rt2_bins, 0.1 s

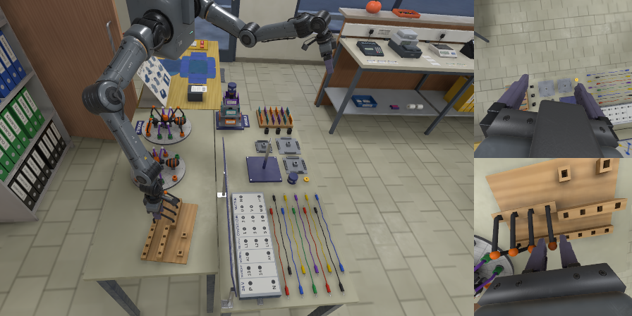R 181 -633 114, 0 0 -100, 18 -98 0, 28. L 775 92 591, 50 6 -87, 4 -100 -5, 94. Base. Camera 581 -1140 1133, -11 68 -73, 97 24 8

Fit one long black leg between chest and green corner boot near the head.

0 128 128 128 128 128 128 255 128 128 128 128 128 128 0 128 128 128
